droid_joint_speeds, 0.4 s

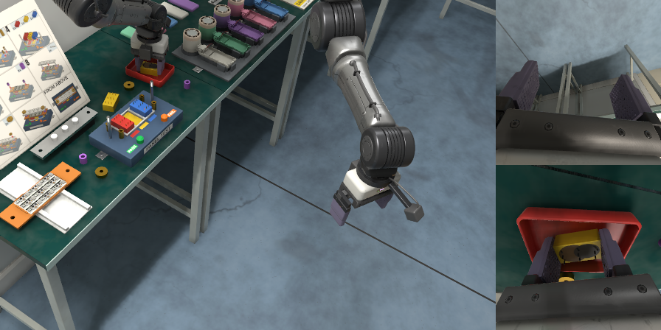R joints -18 6 -112 55 -23 -59 -17, -248 -33 27, 0 0 -100, 62 78 0, 51. L joints 21 -2 -19 71 5 -91 19, 512 105 212, 0 0 -100, 0 -100 0, 94. Torso joints 688. Base. Camera 906 -474 1022, -53 39 -75, 48 87 12

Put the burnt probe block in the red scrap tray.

[0.00, -0.01, 0.01, -0.03, 0.00, 0.04, 0.02, 0.34, 0.00, 0.00, 0.00, 0.00, 0.00, 0.00, 0.00, 0.00, 0.000, 0.000, 0.000, 0.000]
